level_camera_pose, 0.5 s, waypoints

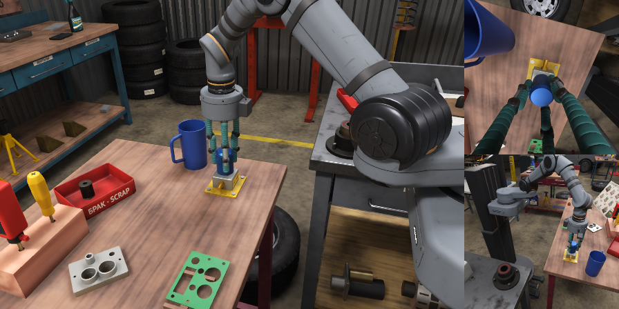R -34 500 788, 0 100 0, 81 0 59, 43. Base. Camera 582, -2 52 85, 100 3 0
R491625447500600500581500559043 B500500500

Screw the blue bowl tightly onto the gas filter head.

R491626447500600500559500581055
